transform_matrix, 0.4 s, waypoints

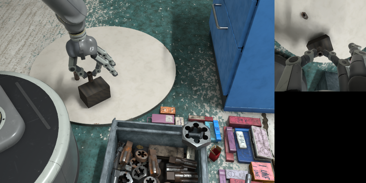R 481 123 154, 9 -4 -100, 89 -45 10, 14, tips 0 -21 176, 30 98 175, 0 17 178, -30 98 175. Camera 102 -667 929, 43 55 -72, 78 -62 0
matrix: 0.455 0.887 0.086 0.481 0.891 -0.453 -0.042 0.123 0.002 0.095 -0.995 0.154; gripper: 0.014; thumb: 0.000 -0.021 0.176; index: 0.030 0.098 0.175; middle: 0.000 0.017 0.178; ring: -0.030 0.098 0.175

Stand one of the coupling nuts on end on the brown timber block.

matrix: 0.454 0.887 0.081 0.481 0.891 -0.452 -0.043 0.123 -0.001 0.092 -0.996 0.151; gripper: 0.000; thumb: 0.000 -0.015 0.174; index: 0.030 0.098 0.176; middle: 0.000 0.006 0.174; ring: -0.030 0.098 0.176
